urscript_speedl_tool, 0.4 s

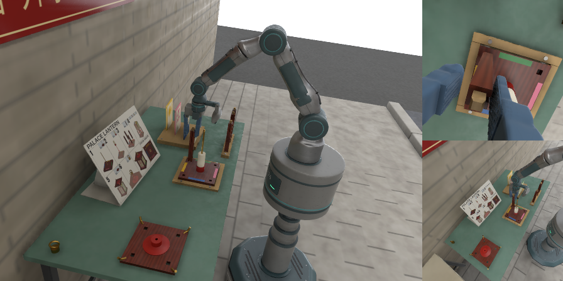R 9 796 1379, 0 100 0, 98 0 -19, 34. Base. Camera 985, 6 51 86, 99 -11 0

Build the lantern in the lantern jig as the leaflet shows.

speedl(in_tool([-0.001, -0.002, -0.056, 0.00, 0.00, 0.00]), a=5)
rq_move(159)
set_base([0.000, 0.000, 0.000])
